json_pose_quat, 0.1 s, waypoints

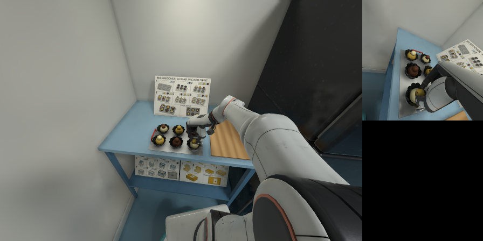R 469 -15 923, -1 1 -100, 78 63 0, 8, tips 21 45 177, 22 85 178, 9 63 94, -14 59 84, -31 58 76. Base. Head -10 39. Camera 25 141 1441, 76 -14 -63, -17 -98 0
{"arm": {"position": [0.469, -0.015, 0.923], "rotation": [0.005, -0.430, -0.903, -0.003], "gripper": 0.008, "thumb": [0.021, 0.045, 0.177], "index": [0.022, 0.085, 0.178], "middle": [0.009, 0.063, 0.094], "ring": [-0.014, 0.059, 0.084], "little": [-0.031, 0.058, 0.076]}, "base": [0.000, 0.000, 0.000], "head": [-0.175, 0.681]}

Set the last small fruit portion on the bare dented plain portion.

{"arm": {"position": [0.469, -0.015, 0.920], "rotation": [0.002, -0.433, -0.901, -0.001], "gripper": 0.011, "thumb": [0.021, 0.043, 0.177], "index": [0.022, 0.088, 0.178], "middle": [0.009, 0.063, 0.095], "ring": [-0.015, 0.059, 0.084], "little": [-0.030, 0.058, 0.076]}}
